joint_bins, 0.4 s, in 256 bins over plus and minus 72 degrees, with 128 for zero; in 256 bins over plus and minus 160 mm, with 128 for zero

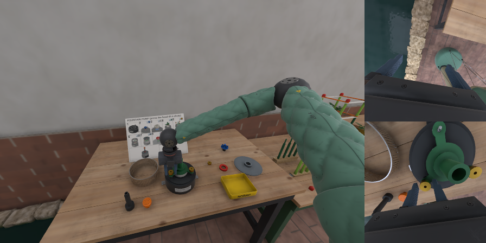R joints 108 34 -119 120 -87 66 86, 631 -63 116, 0 0 -100, -8 -100 0, 36. L joints 114 106 -88 134 103 -112 30, 387 578 342, 0 0 -100, 0 -100 0, 110. Torso joints 632. Base. Camera 149 -16 643, 88 -19 -44, -21 -98 0

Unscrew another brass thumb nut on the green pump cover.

131 127 125 128 129 126 208 83 128 128 128 128 128 128 128 255 126 128 128 128
